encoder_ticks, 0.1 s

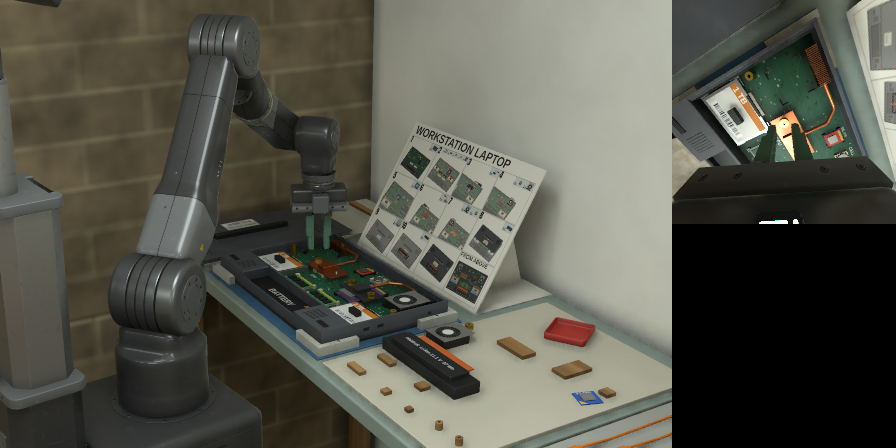R joints -34 45 75 0 60 154, 560 255 70, 0 0 -100, 87 -50 0, 20. Torso joints 480. Base. Camera -621 -1327 827, 58 74 -34, 79 -61 1
1665,2559,2901,2048,2731,3797,20,480,0,0,2048

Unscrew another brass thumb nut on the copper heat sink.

1666,2567,2905,2048,2720,3796,20,480,0,0,2048
